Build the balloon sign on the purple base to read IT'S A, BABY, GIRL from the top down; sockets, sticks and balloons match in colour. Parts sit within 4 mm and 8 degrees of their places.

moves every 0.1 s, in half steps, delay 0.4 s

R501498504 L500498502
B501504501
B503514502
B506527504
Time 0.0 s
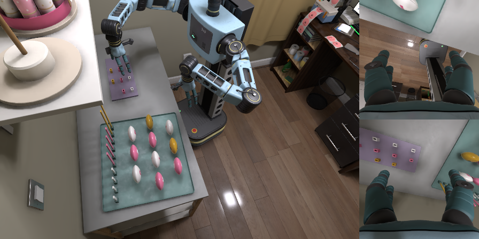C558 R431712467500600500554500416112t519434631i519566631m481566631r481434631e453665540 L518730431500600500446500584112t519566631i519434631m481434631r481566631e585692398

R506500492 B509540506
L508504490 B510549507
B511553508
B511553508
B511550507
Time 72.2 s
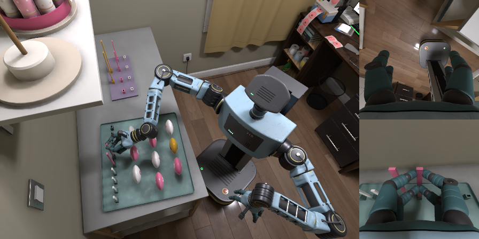C558 R426750364412543480478500598006t519490631i519512631m481505630r481494630e488712449 L584753297500600500430500571112t519566631i519434631m481434631r481566631e653725277

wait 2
R502486501
R502474501
R502460501
R502454501
R501454504
R499456513
R496462534
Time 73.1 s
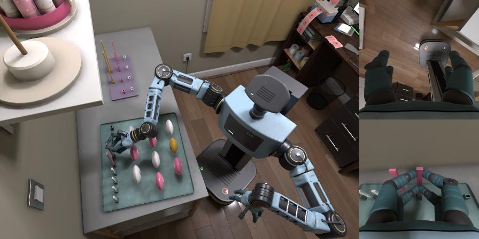C558 R425749364412543480478500598006t519490631i519512631m481505630r481494630e488712449 L584753297500600500430500571112t519566631i519434631m481434631r481566631e653725277

R495468561500498500500
R493474588500496500500
R490478608500496500500
R490482622500496500500
R488484631500496500500
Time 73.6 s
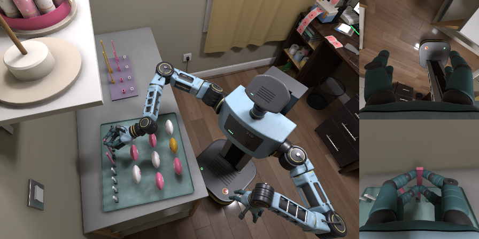C558 R425740366412543480478500598006t519490631i519512631m481505630r481494630e490711452 L584753297500600500430500571112t519566631i519434631m481434631r481566631e653725277

R489490635
R489490637500498500500e574580564
R491494636500496500500e577580553
R490496634e574574541
R491498636502498500500e570562532
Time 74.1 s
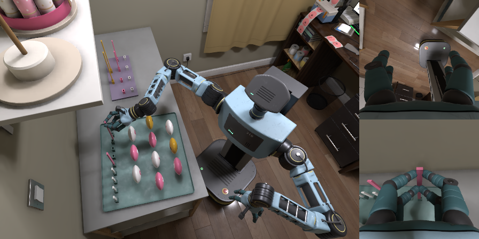C558 R423735390413543477475500597006t519490631i519512631m481505630r481494630e500723472 L584753297500600500430500571112t519566631i519434631m481434631r481566631e653725277

R491498636502498500500e564550523
R491500636e558542518
R491502636e553534514
R491504636e544528510
R491504636500500502500e537520507
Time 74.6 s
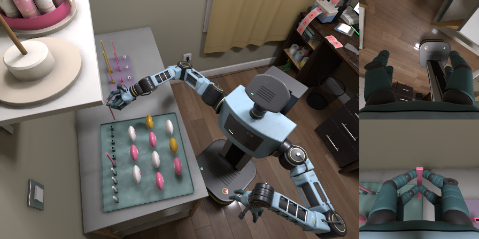C558 R421734420414544475472501596006t519490631i519512631m481505630r481494630e517740484 L584753297500600500430500571112t519566631i519434631m481434631r481566631e653725277

R493506636e528516505
R493506636e519510503
R492508634e511506501
R494508631500502502500e502502500
R494510623e496500499
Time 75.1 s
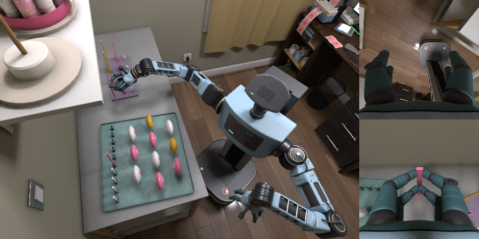C558 R418735450414544474471500596006t519490631i519512631m481505630r481494630e529748487 L584753297500600500430500571112t519566631i519434631m481434631r481566631e653724277

R496508614e491496498
R496508600500502502500e487492499
R497506585e485490498
R498504558
R501500535
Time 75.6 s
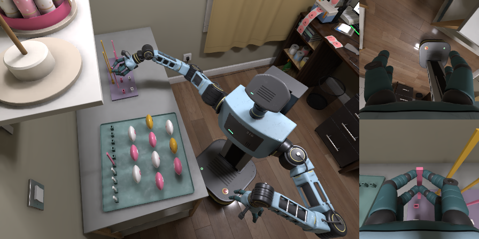C558 R417737480414543473471500596006t519490631i519512631m481505630r481494630e531749487 L584753297500600500430500571112t519566631i519434631m481434631r481566631e652724277

R502500516
hold
hold
hold
hold
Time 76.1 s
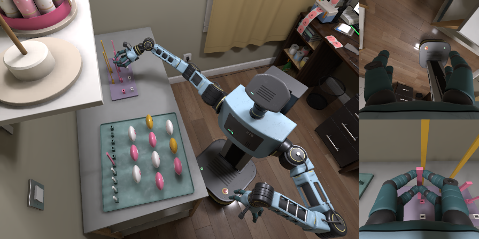C558 R416739497413542474471500596006t519490631i519512631m481505630r481494630e528748487 L584753297500600500430500571112t519566631i519434631m481434631r481566631e653724277

hold
hold
R503496497
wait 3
R506504509
R510510514
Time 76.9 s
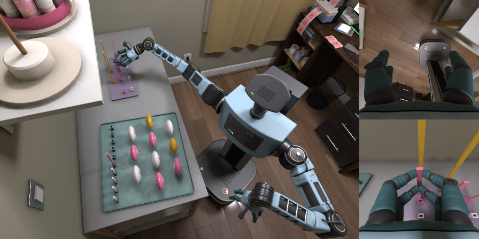C558 R416739498413542474472500596006t519490631i519512631m481505630r481494630e528747487 L584753297500600500430500571112t519566631i519434631m481434631r481566631e652724277

R510510514
hold
hold
hold
hold
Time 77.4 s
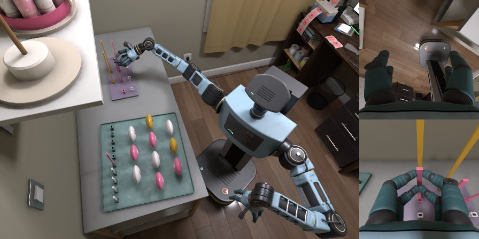C558 R416740499413542474472500596006t519490631i519512631m481505630r481494630e529748487 L584753297500600500430500571112t519566631i519434631m481434631r481566631e652724277

R504502499
R504506499
R504510499
R502510500
R502510500
R502510500
R502512500
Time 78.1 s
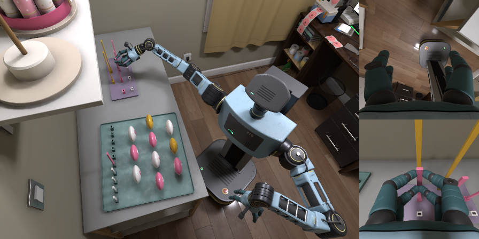C558 R417741499413542474472500596006t519490631i519512631m481505630r481494630e529748487 L584753297500600500430500571112t519566631i519434631m481434631r481566631e652724277

R504512499
R504512499
R502512500
R502512500
R502512500
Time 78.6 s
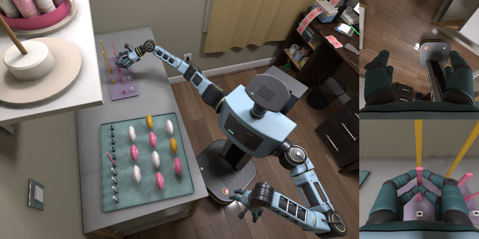C558 R417744499413542474472500596006t519490631i519512631m481505630r481494630e530749487 L584753297500600500430500571112t519566631i519434631m481434631r481566631e652724277

R502510500t500507497i501488495m500490495r500510495
Rt500502499i500497499m500498499r500502499
Rt500498500i500502500m500502500r500498500
Rt500497500i500504500m500504500r500497500
Rt500494500i500506500m500509500r500491500
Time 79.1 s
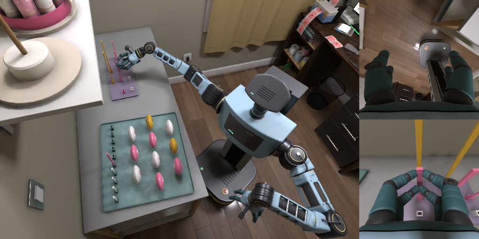C558 R417747499413542474472500596006t519490631i519512631m481505630r481494630e531750487 L584753297500600500430500571112t519566631i519434631m481434631r481566631e652724277

Rt500492500i500508500m500511500r500490500
Rt500495500i500503500
hold
Ri500498500
hold
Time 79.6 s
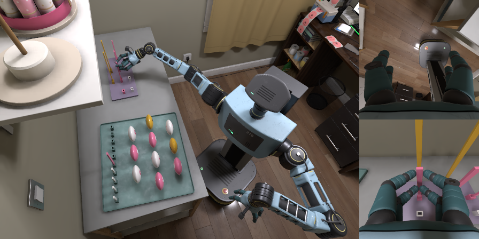C558 R416748499413542474472500596014t519486631i519516631m481509631r481490631e531751486 L584753297500600500430500571112t519566631i519434631m481434631r481566631e652724277

hold
hold
hold
hold
hold
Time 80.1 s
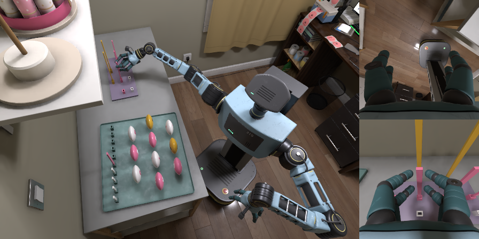C558 R416748499413542474472500596022t519481631i519519631m481518631r481482631e531751486 L584753297500600500430500571112t519566631i519434631m481434631r481566631e652724277

hold
hold
hold
hold
hold
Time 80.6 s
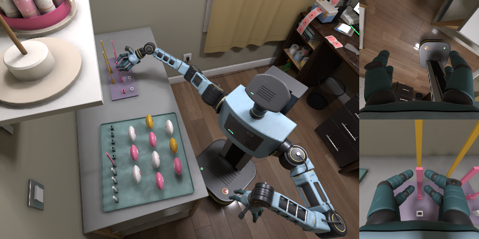C558 R416748499413542474472500596021t519481631i519518631m481518631r481482631e531751486 L584753297500600500430500571112t519566631i519434631m481434631r481566631e652724277

hold
R513498503t500499500i500502500m500502500r500498500
R524498506e512512499
R533498510e518516499
R536498512
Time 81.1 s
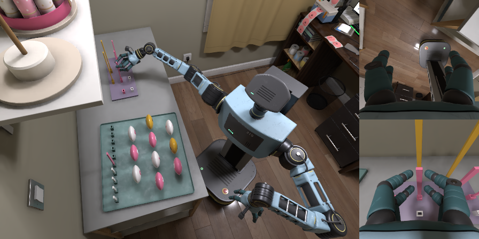C558 R416748499413542474472500596021t519481631i519518631m481518631r481482631e531751486 L584753297500600500430500571112t519566631i519434631m481434631r481566631e652724277

R534492498500498498500
R531488478501498496500
R525478442500498492500
R517474411501498489500e514496507
R511474386501498489500e505494505
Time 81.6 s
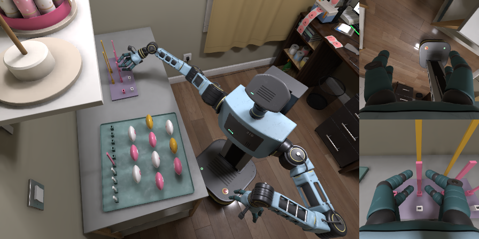C558 R421748500413542474472500596024t519480631i519520631m481520631r481480631e534753486 L584753297500600500430500571112t519566631i519434631m481434631r481566631e652724277

R505480373501498489500e499492504
R506486367502500493500e495490503
R505490363503500495500e490490502
R509494362501502498500e485490500
R509496362e479488499
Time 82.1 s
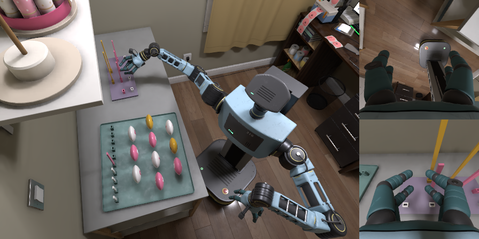C558 R425744487416548474471501596024t519480631i519520631m481520631r481480631e538753488 L584753297500600500430500571112t519566631i519434631m481434631r481566631e652725277

R511500363500502500500e473484499
R511502363e462482495
R513504365500502500500e453480493
R513504365499502502500e446474489
R513504365e436468485
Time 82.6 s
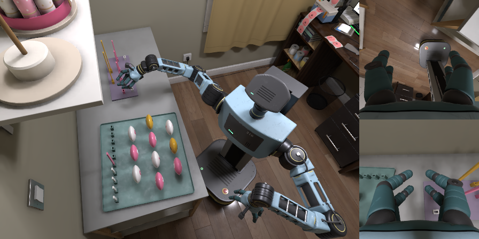C558 R426743457418551476473500596024t519480631i519520631m481520631r481480631e536751488 L584753297500600500430500571112t519566631i519434631m481434631r481566631e652724277

R515504364499502504500e429458479
R515504364499502504500e418446471
R515504364497502505500e415436464
R516506366497502505500e409420451
R516506366497502505500e408408437
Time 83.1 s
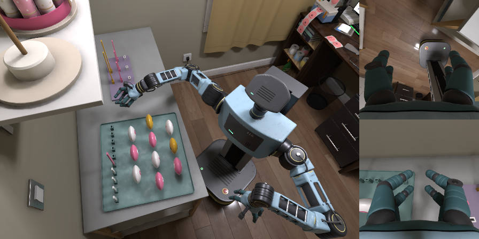C558 R428744427417551478475499597024t519480631i519520631m481520631r481480631e526745486 L584753297500600500430500571112t519566631i519434631m481434631r481566631e652724277

R518508366
R518510366497500505500
R518510366497500505500
R518508366498500507500
R519506371497500505500
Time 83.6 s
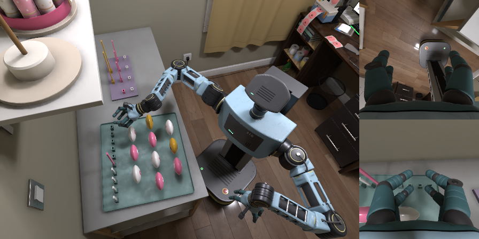C558 R430745396414548480477499597024t519480631i519520631m481520631r481480631e506730478 L584753297500600500430500571112t519566631i519434631m481434631r481566631e652724277

R520506384497500505500
R515504414
R511502446
R506500476
hold
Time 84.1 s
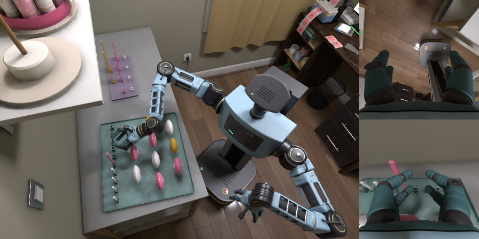C558 R433747367412544481478499598024t519480631i519520631m481520631r481480631e490712453 L584753297500600500430500571112t519566631i519434631m481434631r481566631e653724277

hold
hold
hold
hold
hold
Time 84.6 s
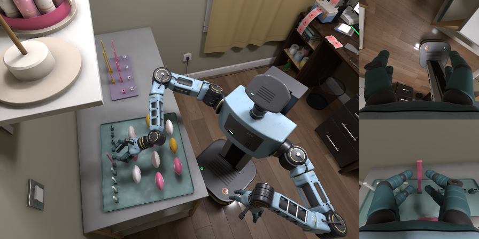C558 R435748354412542480478500598024t519480631i519520631m481520631r481480631e487708440 L584753297500600500430500571112t519566631i519434631m481434631r481566631e653724277

hold
hold
R499498504
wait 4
R487504497
R472508495i500499500
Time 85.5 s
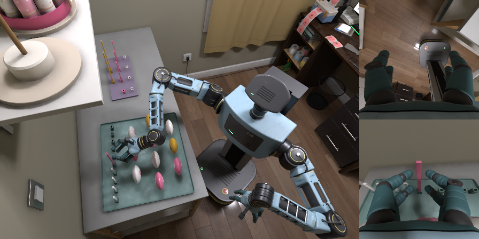C558 R435748355412543480478500598024t519480631i519520631m481520631r481480631e487709440 L584753297500600500430500571112t519566631i519434631m481434631r481566631e653724277

R465512492500502502500t500503499i500494498m500495499r500505499
R467510494t500502500i500498500m500498500r500502500
R479506497t500504499i500493498m500494499r500506499e499496488
Rt500499501i500501501m500501501r500499501
Rt500499501m500501501r500499501
Rt500503501i500497501m500497501r500503501
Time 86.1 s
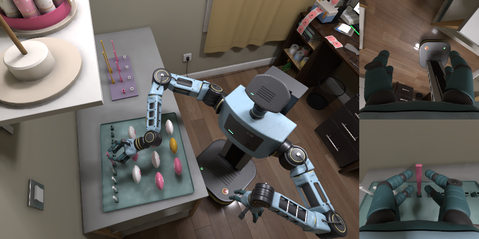C558 R430750353411542481479500598020t519481631i519518631m481518631r481482630e486709439 L584753297500600500430500571112t519566631i519434631m481434631r481566631e653724277

Rt500505500
Rt500506500i500495500m500495500r500505500
Rt500506500i500495500m500494500r500505500
Rt500505500i500495500m500494500r500505500
Rt500500499i500499500m500494500r500505500
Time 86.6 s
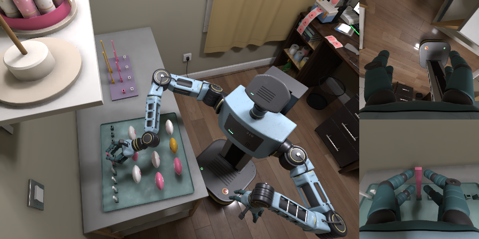C558 R428751353411542481479500598016t519483631i519516631m481516631r481484631e486709437 L584753297500600500430500571112t519566631i519434631m481434631r481566631e653724277

Rt500499499m500494500r500505500
Rm500495500r500505500
Rt500506499i500493497m500496498r500504498
Rt500510497i500486495m500490495r500510495
Rt500514495i500480491m500484491r500516491
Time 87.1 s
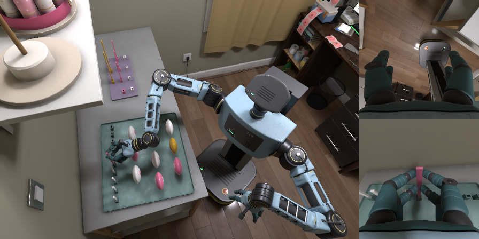C558 R428751353411542481479500598010t519487632i519513632m481508631r481491631e486709437 L584753297500600500430500571112t519566631i519434631m481434631r481566631e653724277

Rt500513494i500480491m500484491
hold
Ri500480491r500515492
hold
hold
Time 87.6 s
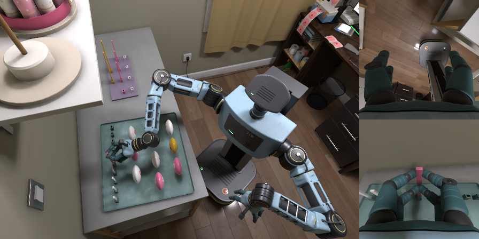C558 R428751353411542481479500598007t519489631i519512631m481505631r481494630e486709437 L584753297500600500430500571112t519566631i519434631m481434631r481566631e653724277

R502486501
R502472501
R502460501
R502456500
R501456504
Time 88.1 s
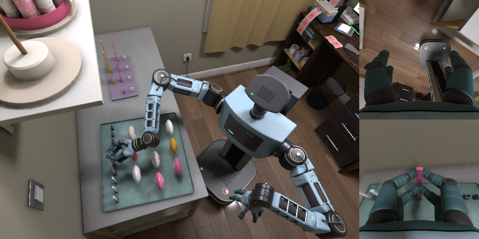C558 R428751353411542481479500598006t519490631i519512632m481505630r481494630e486709437 L584753297500600500430500571112t519566631i519434631m481434631r481566631e653724277

R501458510
R498464533500498500500
R494470559
R491476587500498498500
R489480606500496498500
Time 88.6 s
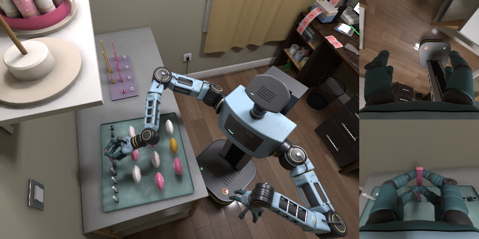C558 R428742353411542481479500598006t519490631i519512632m481505630r481494630e487707439 L584753297500600500430500571112t519566631i519434631m481434631r481566631e653724277

R489484620
R489488629500496500500
R489490635
R489492637500498500500
R491496638500498500500e578590581
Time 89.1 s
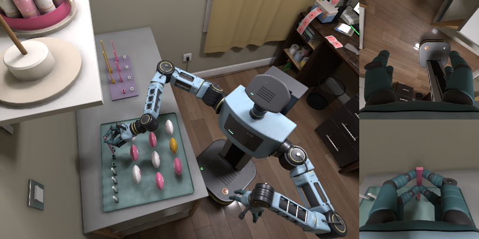C558 R426736369412543479476500597006t519490631i519512632m481505630r481494630e490710453 L584753297500600500430500571112t519566631i519434631m481434631r481566631e653724277

R493496636500498500500e581592566
R495498635502498500500e581586552
R495500635502498500500e581574542
R495500637e578562532
R497502637e574554525
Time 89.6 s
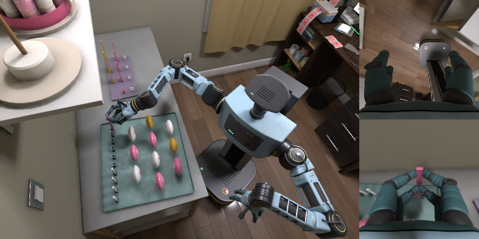C558 R424735399413543476474500597006t519490631i519512632m481505630r481494630e505727476 L584753297500600500430500571112t519566631i519434631m481434631r481566631e653724277

R497504637500500500500e566542518
R499506636e561538513
R501508634500500502500e556530511
R502508631e547524507
R503508625e538518505
